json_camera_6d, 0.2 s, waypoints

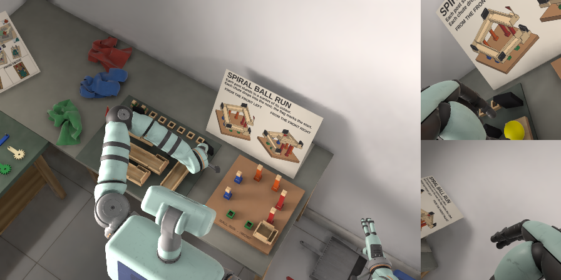R 477 300 1507, 1 -10 100, 3 -99 -10, 81, tips 13 -10 103, 18 89 104, 3 90 105. L -28 72 1851, -1 48 88, -13 87 -48, 20, tips 13 -17 105, 13 -61 106, 5 -36 62. Base. Camera 2501, 1 -49 -87
{"right": {"position": [0.477, 0.300, 1.507], "rotation": [-1.000, -0.029, 0.006, 0.028, -0.995, -0.097], "gripper": 0.081, "thumb": [0.013, -0.010, 0.103], "index": [0.018, 0.089, 0.104], "middle": [0.003, 0.090, 0.105]}, "left": {"position": [-0.028, 0.072, 1.851], "rotation": [0.991, 0.120, -0.052, -0.130, 0.869, -0.478], "gripper": 0.020, "thumb": [0.013, -0.017, 0.105], "index": [0.013, -0.061, 0.106], "middle": [0.005, -0.036, 0.062]}, "base": [0.000, 0.000, 0.000]}

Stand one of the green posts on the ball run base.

{"right": {"position": [0.477, 0.300, 1.507], "rotation": [-1.000, -0.028, 0.009, 0.027, -0.994, -0.101], "gripper": 0.081, "thumb": [0.013, -0.010, 0.103], "index": [0.018, 0.089, 0.104], "middle": [0.003, 0.089, 0.105]}, "left": {"position": [-0.098, 0.015, 1.894], "rotation": [0.987, -0.132, 0.090, 0.159, 0.868, -0.470], "gripper": 0.020, "thumb": [0.013, -0.016, 0.105], "index": [0.013, -0.062, 0.106], "middle": [0.005, -0.036, 0.062]}, "base": [0.000, -0.001, 0.001]}
